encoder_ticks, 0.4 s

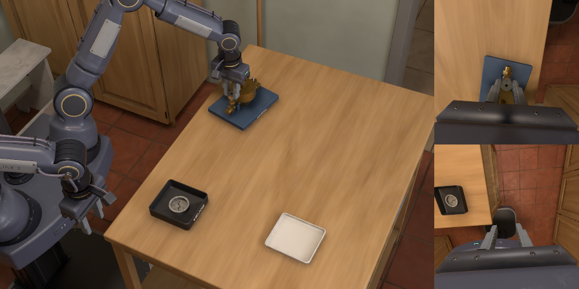R joints -22 10 4 108 -20 72 34, 364 -129 238, 0 0 -100, 0 -100 0, 40. L joints 41 25 3 87 -20 57 -125, 395 527 100, 0 0 -100, -100 9 0, 24. Torso joints 508. Base. Camera 1070 -698 1408, -35 57 -74, 89 46 -6
1799,2163,2093,3279,1823,2862,2432,40,2520,2333,2078,3034,1823,2694,622,24,508,0,0,2048

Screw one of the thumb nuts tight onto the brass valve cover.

1799,2163,2093,3279,1823,2862,2432,40,2519,2334,2076,3033,1824,2696,627,34,508,0,0,2048
